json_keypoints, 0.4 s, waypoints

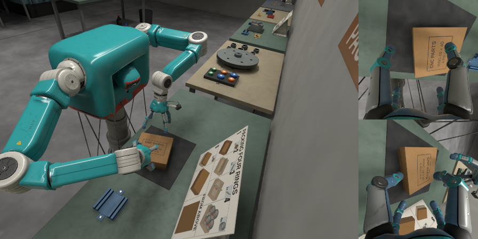R 346 -259 138, -13 69 -72, 60 63 50, 81, tips 0 -47 123, 47 0 123, 0 47 123, -47 0 123. L 301 -63 129, 3 -21 -98, 83 -54 14, 126, tips 0 72 124, 66 0 126, 0 -71 124, -72 0 123. Base. Camera 608 -690 766, -23 72 -65, 92 38 9
{"right": {"points": [361.5, -341.0, 224.1, 316.2, -290.3, 113.0, 376.2, -226.8, 163.3], "thumb": [0.0, -47.2, 123.0], "index": [47.3, 0.0, 123.0], "middle": [0.0, 47.1, 123.0], "ring": [-47.4, 0.0, 123.1]}, "left": {"points": [296.5, -37.5, 246.5, 361.2, -101.9, 139.7, 239.8, -23.4, 118.7], "thumb": [0.0, 72.4, 123.5], "index": [65.7, 0.0, 125.5], "middle": [0.0, -71.1, 123.9], "ring": [-72.4, 0.0, 123.1]}, "base": [0.0, 0.0, 0.000]}

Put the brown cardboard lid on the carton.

{"right": {"points": [369.3, -376.1, 247.3, 323.6, -325.4, 136.4, 383.8, -261.7, 186.7], "thumb": [0.0, -46.6, 123.0], "index": [47.4, 0.0, 123.0], "middle": [0.0, 47.5, 123.0], "ring": [-46.7, 0.0, 123.0]}, "left": {"points": [289.3, -2.3, 270.0, 354.0, -66.0, 162.7, 232.7, 12.8, 142.3], "thumb": [0.0, 72.5, 123.5], "index": [72.3, 0.0, 123.5], "middle": [0.0, -72.4, 123.4], "ring": [-72.2, 0.0, 123.4]}}
